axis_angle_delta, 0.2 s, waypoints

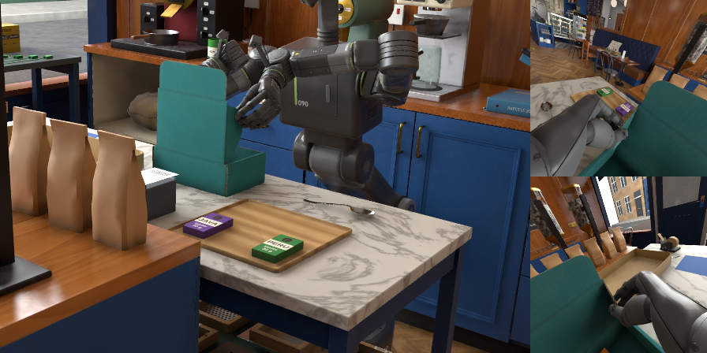R 608 -98 190, 73 35 -59, 48 -87 8, 5, tips 20 40 124, 20 63 128, 4 56 126, -12 51 121, -27 51 109. L 605 102 189, 74 -32 -59, -45 -89 -9, 0, tips 18 -40 125, 20 -58 127, 4 -53 124, -12 -50 121, -28 -51 109. Base. Camera 2017 1187 603, -78 -55 -30, -59 81 5

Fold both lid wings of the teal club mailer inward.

right position: -0.1 0.7 -0.1; rotation: -0.03 0.03 1.00 1.7; gripper: 0.0; thumb: -0.7 0.7 -0.3; index: 0.1 -1.5 -0.4; middle: 0.0 -0.6 -0.3; ring: 0.0 0.0 0.0; little: 0.0 0.0 0.0
left position: 0.0 -0.7 0.0; rotation: -0.13 0.14 -0.98 1.4; gripper: 0.0; thumb: -0.3 -1.1 -0.4; index: 0.0 1.2 -0.4; middle: 0.0 0.0 0.0; ring: 0.0 0.0 0.0; little: 0.0 0.0 0.0
base: 0.0 0.0 0.0
